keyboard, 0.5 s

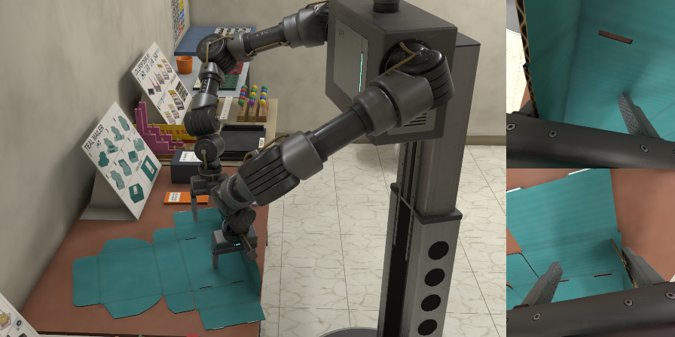R -137 968 1597, -1 99 -16, 97 5 26, 88. L -69 988 1391, -9 94 33, -96 1 -28, 85. Camera 1006, -1 45 89, 100 1 0

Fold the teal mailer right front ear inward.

R> a32 f3 s52 l3 x1
